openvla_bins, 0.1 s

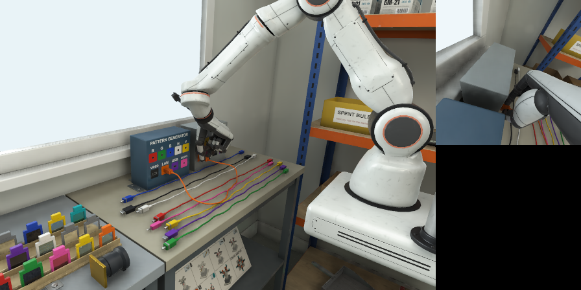R -46 40 1077, -24 86 45, 73 -14 67, 0, tips 18 52 176, 22 83 178, 10 64 88, -15 61 79, -31 59 72. Base. Camera 427, 6 -95 -30

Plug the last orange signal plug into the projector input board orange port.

127 128 129 130 130 130 0 128 128 128 128 128 128 128 128 128 128 128 128 128 128 128 128 128 128
